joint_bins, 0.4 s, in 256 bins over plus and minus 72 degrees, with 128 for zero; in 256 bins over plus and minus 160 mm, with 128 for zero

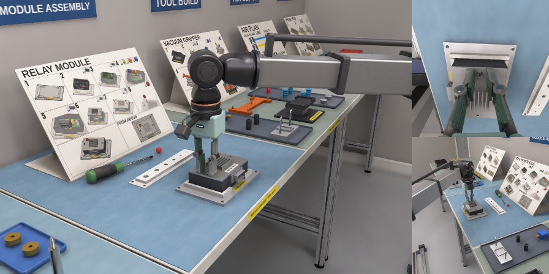R joints 51 94 155 155 -1 -94 124, 532 -596 63, -1 0 -100, 8 -100 0, 17. Torso joints 611. Camera 1190 -179 446, -78 -50 -37, -53 85 -1

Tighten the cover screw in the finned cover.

128 128 127 127 128 129 38 45 128
